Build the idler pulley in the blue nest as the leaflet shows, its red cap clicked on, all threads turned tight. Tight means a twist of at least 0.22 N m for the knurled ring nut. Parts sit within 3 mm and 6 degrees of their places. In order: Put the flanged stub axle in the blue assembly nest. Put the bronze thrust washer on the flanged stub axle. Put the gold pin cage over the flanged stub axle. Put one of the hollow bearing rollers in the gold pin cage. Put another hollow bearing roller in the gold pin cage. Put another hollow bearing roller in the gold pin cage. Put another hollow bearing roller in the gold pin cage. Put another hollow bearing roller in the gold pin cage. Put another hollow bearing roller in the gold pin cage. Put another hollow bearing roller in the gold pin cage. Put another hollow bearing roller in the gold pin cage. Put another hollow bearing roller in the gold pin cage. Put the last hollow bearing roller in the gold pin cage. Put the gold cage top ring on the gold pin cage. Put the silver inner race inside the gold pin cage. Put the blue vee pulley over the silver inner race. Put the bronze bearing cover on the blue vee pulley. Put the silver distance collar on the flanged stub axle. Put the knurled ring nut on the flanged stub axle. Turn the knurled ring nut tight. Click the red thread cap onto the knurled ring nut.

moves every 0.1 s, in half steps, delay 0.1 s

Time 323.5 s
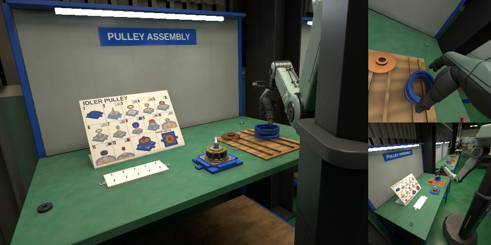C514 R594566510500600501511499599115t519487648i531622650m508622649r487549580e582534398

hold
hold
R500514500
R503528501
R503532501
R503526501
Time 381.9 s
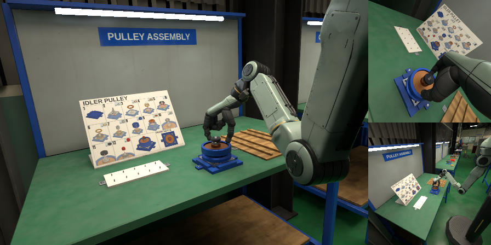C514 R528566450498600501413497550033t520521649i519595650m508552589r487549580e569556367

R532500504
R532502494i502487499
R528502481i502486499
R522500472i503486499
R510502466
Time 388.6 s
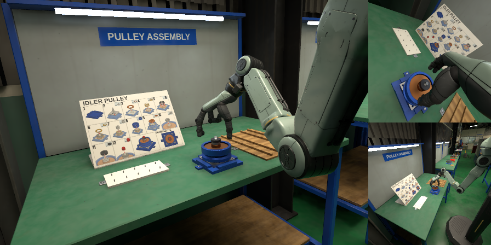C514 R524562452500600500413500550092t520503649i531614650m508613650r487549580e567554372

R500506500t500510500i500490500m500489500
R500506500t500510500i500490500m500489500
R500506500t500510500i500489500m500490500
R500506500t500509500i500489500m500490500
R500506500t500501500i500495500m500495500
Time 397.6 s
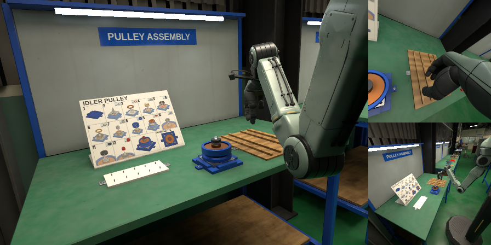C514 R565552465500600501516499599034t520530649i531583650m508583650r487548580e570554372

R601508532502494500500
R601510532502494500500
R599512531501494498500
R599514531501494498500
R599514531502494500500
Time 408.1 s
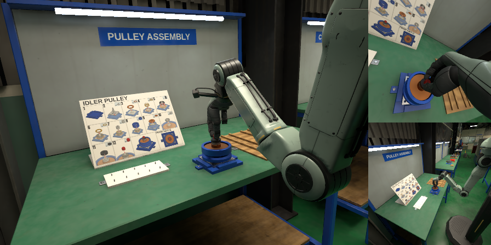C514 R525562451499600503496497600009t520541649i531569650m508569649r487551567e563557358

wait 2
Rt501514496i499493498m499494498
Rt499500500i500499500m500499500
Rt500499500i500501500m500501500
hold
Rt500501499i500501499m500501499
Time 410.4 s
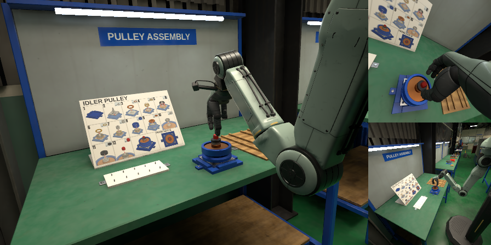C514 R525555451499600504496496600050t520522649i531591650m508591650r487548579e561556363

R498438500
R498458500
R500482500
hold
hold
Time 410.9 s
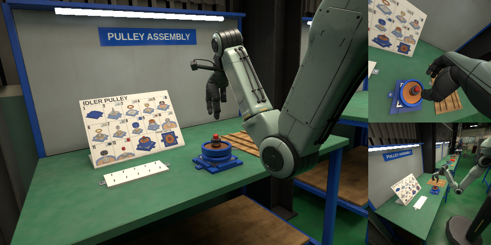C514 R525541451499600504496496600050t520522649i531591650m508591650r487548579e556553372

R500500500
hold
hold
hold
hold
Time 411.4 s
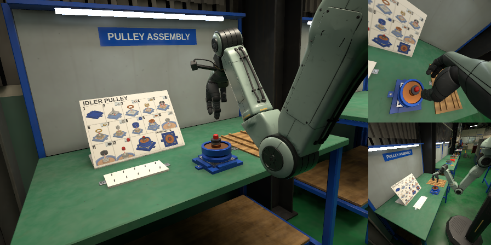C514 R525541451499600503496497600050t520522649i531591650m508591650r487548579e556553372

hold
hold
hold
hold
hold
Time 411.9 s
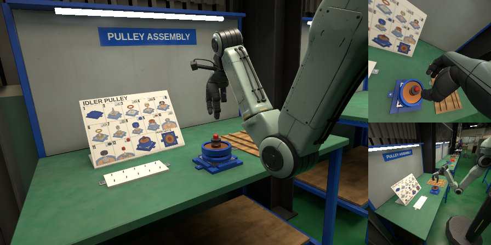C514 R525541451499600503496496600050t520522649i531591650m508591650r487548579e556553372

done
